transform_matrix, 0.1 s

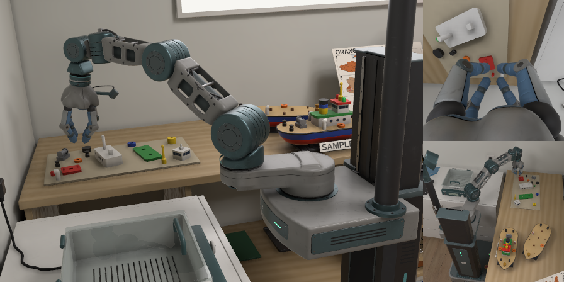R 616 -392 133, 14 -8 -99, 74 67 5, 27, tips 0 -23 158, 23 0 158, 0 23 158, -22 0 157. Base. Camera 548 1013 557, -22 -92 -32, -97 25 -4
matrix: -0.660 0.738 0.136 0.616 0.736 0.673 -0.080 -0.392 -0.151 0.047 -0.987 0.133; gripper: 0.027; thumb: 0.000 -0.023 0.158; index: 0.023 0.000 0.158; middle: 0.000 0.023 0.158; ring: -0.022 0.000 0.157
base: 0.000 0.000 0.000

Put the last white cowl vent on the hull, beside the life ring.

matrix: -0.714 0.684 0.147 0.666 0.680 0.728 -0.085 -0.380 -0.165 0.039 -0.986 0.118; thumb: 0.000 -0.023 0.157
